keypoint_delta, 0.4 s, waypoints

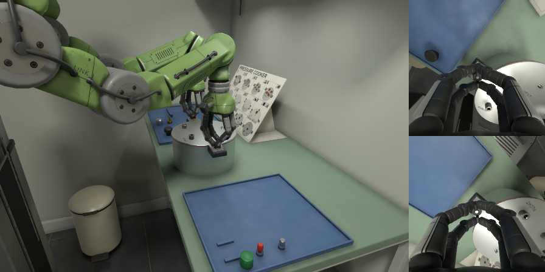R 38 319 684, 0 100 0, -87 0 49, 0, tips 18 -9 146, 18 6 146, -18 9 146, -18 -6 146. L -46 319 945, -1 100 0, 83 0 -56, 0, tips 22 2 143, 18 -7 146, -18 -5 145, -18 10 147. Base. Camera 465, 0 41 91, 100 1 0

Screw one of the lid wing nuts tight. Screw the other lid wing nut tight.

R499499499505499498497499503t500530480i500461469m500459471r500538471 L500499500500501499500501499t497477483i500541469m500536473r500458469 B500500500
